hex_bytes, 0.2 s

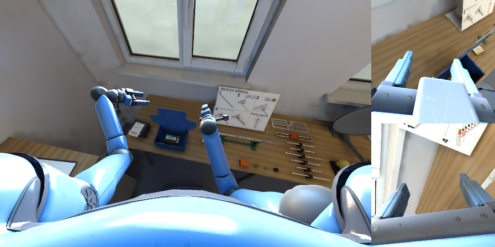R 138 600 471, 16 57 80, 40 71 -58, 94. L -251 540 536, 68 57 45, 55 0 -84, 74. Base. Camera 874, 0 83 55, 100 0 0

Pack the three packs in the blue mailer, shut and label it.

80080080080080080000080080080080080080035D61494571E
